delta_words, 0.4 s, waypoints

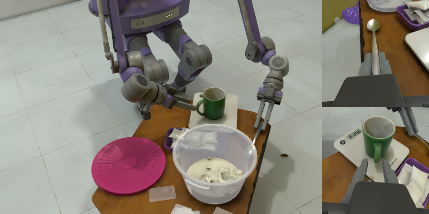R 44 770 936, 71 62 35, 44 0 -90, 30. L 284 849 893, -39 53 -75, -89 1 46, 14. Camera 1172, -5 64 77, 100 7 0

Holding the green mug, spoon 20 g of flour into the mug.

L up 23 tipaway 0 close 2
